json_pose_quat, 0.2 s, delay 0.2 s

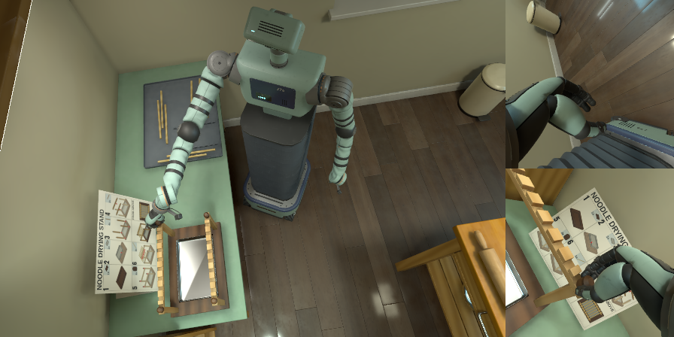R 677 -281 1043, 1 -3 -100, 76 -65 2, 14, tips 13 26 105, 18 51 105, 4 53 105. L 39 354 555, 5 -40 -91, 79 -55 28, 30, tips 13 -18 104, 17 -61 105, 3 -60 105. Base. Camera 824 275 2300, -36 -20 -91, -36 93 -6
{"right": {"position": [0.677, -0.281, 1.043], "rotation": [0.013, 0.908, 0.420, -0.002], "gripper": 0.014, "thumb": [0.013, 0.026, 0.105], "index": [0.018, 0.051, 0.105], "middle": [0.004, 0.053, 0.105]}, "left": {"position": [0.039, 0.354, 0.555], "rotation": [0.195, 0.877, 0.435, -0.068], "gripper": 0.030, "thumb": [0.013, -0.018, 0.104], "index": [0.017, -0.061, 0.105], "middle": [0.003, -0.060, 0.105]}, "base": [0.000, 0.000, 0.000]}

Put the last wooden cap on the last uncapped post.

{"right": {"position": [0.678, -0.281, 1.043], "gripper": 0.017, "thumb": [0.013, 0.024, 0.105], "index": [0.018, 0.053, 0.105], "middle": [0.004, 0.055, 0.105]}, "left": {"position": [0.040, 0.354, 0.555], "rotation": [0.194, 0.877, 0.435, -0.068]}}
